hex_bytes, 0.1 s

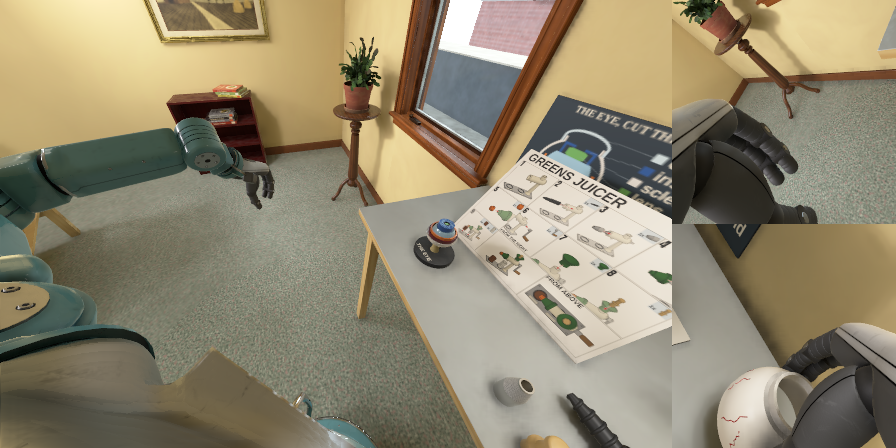R 708 456 69, 1 100 0, 78 0 63, 74, tips 15 3 125, 21 92 125, 4 92 125. L -195 372 477, 0 100 1, -29 0 -96, 32, tips 15 -23 125, 21 -70 125, 4 -70 125. Base. Camera 544, 0 70 72, 100 0 0

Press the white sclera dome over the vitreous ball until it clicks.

8987057318008047A4618800800800800800800800800800800800800800800800ABF800800800800800800800800800800800800
